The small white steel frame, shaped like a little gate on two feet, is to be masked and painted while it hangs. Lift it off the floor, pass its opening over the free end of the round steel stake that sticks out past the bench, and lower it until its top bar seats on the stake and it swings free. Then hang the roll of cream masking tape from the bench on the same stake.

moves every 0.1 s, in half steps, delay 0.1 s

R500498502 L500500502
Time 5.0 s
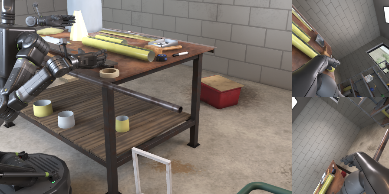C522 R438600625505494600600509496096t515488623i521606624m504606625r487607622l472604602e349650577 L378585768580492440440493420096t515512623i521394624m504394625r487393622l472396602e301661758

hold
Ri501500500r500489501l500498501
Ri502500500m501500500r500458494l502476507
Ri502500500m502500500r502437467l506446496
Rm502500500r503450448l507439468
Rl505462455
Rl501489465
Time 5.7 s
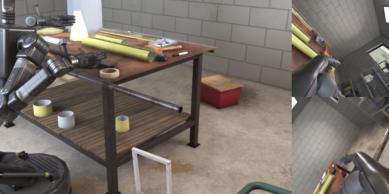C522 R438600625505494600600509496096t515488623i523606624m506606625r490540580l478541586e349650577 L378585768580492440440493420096t515512623i521394624m504394625r487393622l472396602e301661758

Rl500500486
Ri500498501r500501495l500501494
R502506502498500498500t500506501i500491501m500494500 L494500503
R504516501494498497500t500511501i500486501m500488500 L485500506
R508536499489496491500t500512501i501488500m500488500r500500499 L469500510
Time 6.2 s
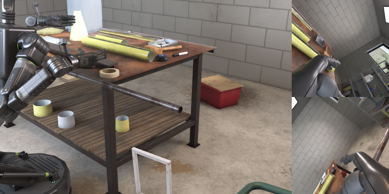C522 R438601625505495600600508496096t515489623i523602625m506605625r490540567l478539561e349650577 L378585768580492440440493420096t515512623i521394624m504394625r487393622l472396602e301661758

R514558498482496486500t500513500i501490500m500488500 L453498512
R520580495475494481500t500512500i500489500m500488500 L434500517
R524596497469492478500t500513500i500490500m500488500 L418500521
R526604497467492476500t500506500i500499500m500498500l500500499 L408500522
R526608497464492474500t501519498i499492499m500492498r500500498l501501498 L406498522e447502499
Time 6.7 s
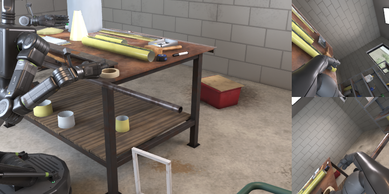C522 R442619624500513599600493501056t515511624i524581626m506583625r490540566l478539560e352658584 L363585771580492441440493420096t515512623i521394624m504394625r487393622l472396602e289661759

R526610497464492474500t500502500i500498500m500496500r499500500l501500500 L404500524e451502498
R528608496464492474500t500510499i500492499m500492499r500500499l500500499 L404498524e453500498
R530606498465492476500t499494501i501502500m500500501r500500501l500500501 L414500521
R530604498464492474500i500502500 L426498518
R532606500462490475500 L443500515
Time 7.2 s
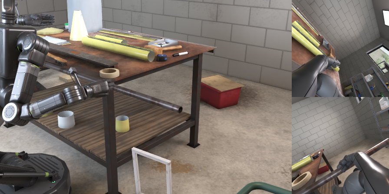C522 R448647623499540592596474513044t515519624i524577625m506578625r490540566l479539559e356664590 L340585776580492441440493420096t515512623i521394624m504394625r487393622l472396602e277661758

R533604504462490475500 L461500511
R537600507463490477500 L481500506
R537596509465492476500 L494500503
R542592513465492476500
R544590517464492474500
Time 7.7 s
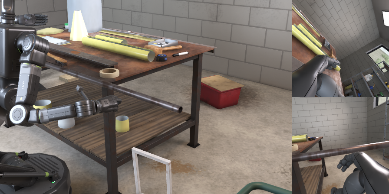C522 R456670623502563578588462528049t514515625i524579625m506579625r490540566l479539560e361667593 L333585778580492440440493420096t515512623i521394624m504394625r487393622l472396602e275661758

R547584520465490476500
R549580524465490476500
R554574529465490476500
R557568533466490474500
R561566539464490474500
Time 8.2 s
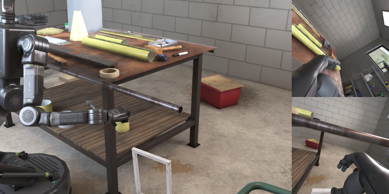C522 R468692628511581558576455547049t514515625i524579625m506579625r490540566l479539560e370670598 L333585778580492440440493420096t515512623i521394624m504394625r487393622l472396602e275661758

R564562542465490476500
R568556546465490476500
R569554548467490476500
R571552549464488474500
R571548551465488476500
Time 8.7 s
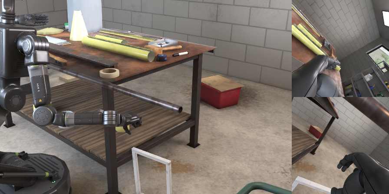C522 R484708637525590535562457566049t514515625i524579625m506579625r490540566l479539560e383672604 L333585778580492440440493420096t515512623i521394624m504394625r487393622l472396602e275661758

R569542550467490476500
R562538545471492479500
R547528534478494485500
R533518524484494488500 L498498500
R518508512
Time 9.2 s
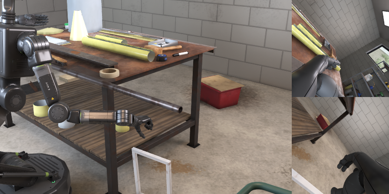C522 R500718648539591514548466581049t514515625i524579625m506579625r490540566l479539560e396671613 L333585778580492440440493420096t515512623i521394624m504394625r487393622l472396602e275661758

hold
R500498502
hold
hold
hold
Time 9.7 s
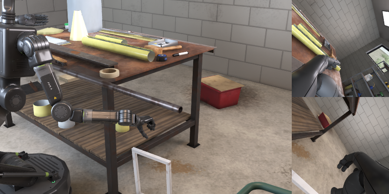C522 R503719650542590512546467583049t514515625i524579625m506579625r490540566l479539560e398671614 L333585778580492440440493420096t515512623i521394624m504394625r487393622l472396602e275661758

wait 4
R498502498
R498510498e499510490 L498496500e502504514
R498520498498500500500e500518482 Le501508526
R500528498e501528478 Le499510536
R500532500e502532482 L500496498e495510541
R500538500e502538482 Le494512547
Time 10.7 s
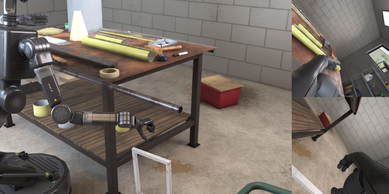C522 R502724649542590511546468583049t514515625i524579625m506579625r490540566l479539560e399676611 L333585778580493440440493420096t515512623i521394624m504394625r487393622l472396602e274663764

R500540500e502542482 L498494498e494510551
R500542500e502544482 Le493510553
R498544500e502546484 L498496500e491508554
R500542500e502546484 Le490508552
R500540500e502544486 Le490506548
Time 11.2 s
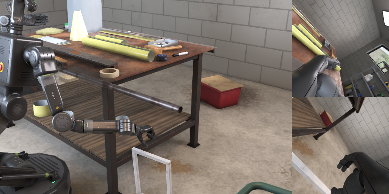C522 R502734649542590511546468583049t514515625i524579625m506579625r490540566l479539560e399684608 L333585778580493440440493420096t515512623i521394624m504394625r487393622l472396602e273665774

R500536500e504540485 L498498498e489504544
R500530500e502534486 Le488504536
R500524500e502528488 L498500498e490504530
R500516500e503520490 Le493502521
R500510500e503512490 L498500500
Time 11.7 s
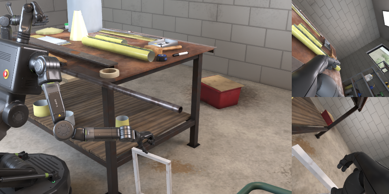C522 R502743649542590511546468583049t514515625i524579625m506579625r490540566l479539560e400693604 L333585778580493440440493420096t515512623i521394624m504394625r487393622l472396602e270665784

R500502500502500500500e503504492
Re501500496
R500498500 L500500498
hold
hold
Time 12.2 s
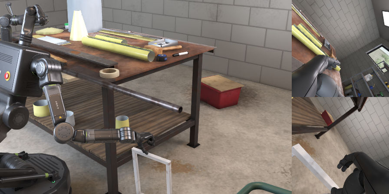C522 R503744650542590512546467582049t514515625i524579625m506579625r490540566l479539560e400694602 L333585778580492440440493420096t515512623i521394624m504394625r487393622l472396602e269665786

hold
R502508500t501502500
R506520501t501507499i500497500m500497499r500500499l500500499
R513540504500500498500t500502500i500498500m500498500r500499500l501500500
R519554506t500506499i500497500m500497500r500500499l500500499
